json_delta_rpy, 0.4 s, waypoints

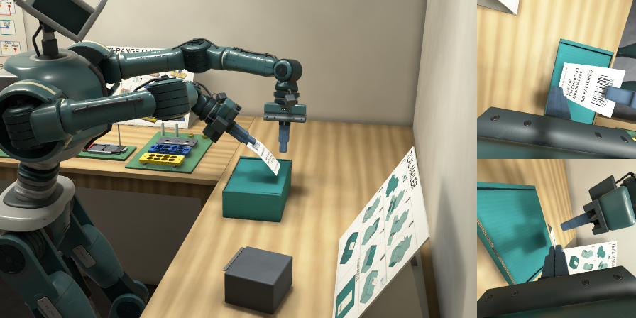R 518 86 184, 81 -9 -58, 58 -8 81, 0. L 607 100 163, -3 -25 -97, -99 12 0, 0. Base. Camera 599 -1464 779, -7 92 -38, 100 7 0

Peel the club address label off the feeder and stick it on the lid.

{"right": {"position": {"x": 1.4, "y": 0.2, "z": -18.7}}, "left": {"position": {"x": 0.0, "y": 0.1, "z": -0.1}, "rotation": {"roll": -0.1, "pitch": 0.0, "yaw": 0.2}}}
